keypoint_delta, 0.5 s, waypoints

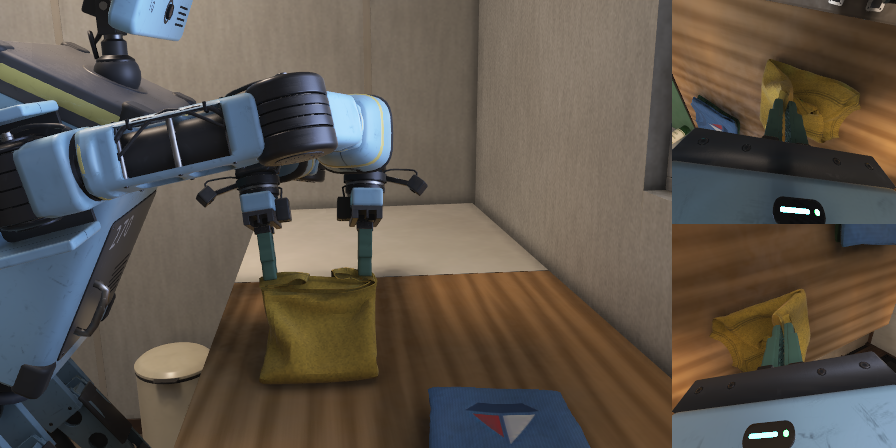R 35 317 991, -4 93 -36, 3 -36 -93, 4. L -114 316 984, 12 93 -34, 2 34 94, 6. Base. Camera 1262, -1 24 97, 100 3 0

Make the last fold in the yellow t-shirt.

R498555559500498496500502504 L497554559499499497499502506 B500500500
